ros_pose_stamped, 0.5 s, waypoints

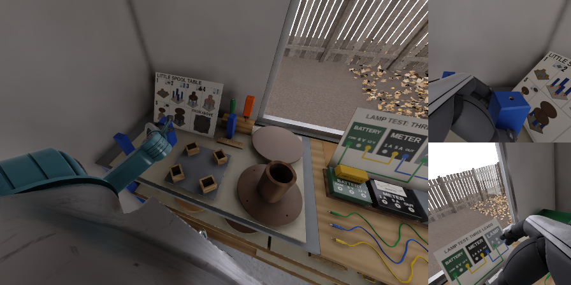R 459 -423 454, 58 58 -57, 70 -71 0, 96, tips 15 -12 123, 21 106 124, 4 106 125. L 389 473 204, 80 18 -58, 22 -98 0, 29, tips 15 -24 124, 21 -68 125, 4 -68 125. Base. Head 33 48. Camera 113 43 625, 56 36 -74, 55 -84 0
right_pose: {position: {x: 0.4586, y: -0.4232, z: 0.4537}, orientation: {x: -0.820, y: -0.337, z: -0.427, w: 0.175}}
right_gripper: {position: 0.0960}
right_thumb: {thumb_x: 0.0151, thumb_y: -0.0120, thumb_z: 0.1231}
right_index: {index_x: 0.0212, index_y: 0.1057, index_z: 0.1242}
right_middle: {middle_x: 0.0040, middle_y: 0.1063, middle_z: 0.1253}
left_pose: {position: {x: 0.3890, y: 0.4730, z: 0.2037}, orientation: {x: -0.882, y: -0.096, z: -0.458, w: 0.049}}
left_gripper: {position: 0.0293}
left_thumb: {thumb_x: 0.0151, thumb_y: -0.0238, thumb_z: 0.1241}
left_index: {index_x: 0.0205, index_y: -0.0678, index_z: 0.1253}
left_middle: {middle_x: 0.0038, middle_y: -0.0683, middle_z: 0.1250}
base: {forward: 0.0000, left: 0.0000, turn_left: 0.000}
head: {pan: 0.579, tilt: 0.840}

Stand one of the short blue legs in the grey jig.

right_pose: {position: {x: 0.4586, y: -0.4233, z: 0.4540}, orientation: {x: -0.820, y: -0.337, z: -0.427, w: 0.175}}
right_thumb: {thumb_x: 0.0150, thumb_y: -0.0120, thumb_z: 0.1231}
right_index: {index_x: 0.0212, index_y: 0.1056, index_z: 0.1243}
left_pose: {position: {x: 0.4359, y: 0.4185, z: 0.2049}, orientation: {x: -0.867, y: 0.179, z: -0.455, w: -0.093}}
left_gripper: {position: 0.0149}
left_thumb: {thumb_x: 0.0162, thumb_y: -0.0368, thumb_z: 0.1212}
left_index: {index_x: 0.0203, index_y: -0.0592, index_z: 0.1233}
left_middle: {middle_x: 0.0040, middle_y: -0.0630, middle_z: 0.1232}
base: {forward: -0.0001, left: 0.0000, turn_left: 0.000}
head: {pan: 0.577, tilt: 0.840}
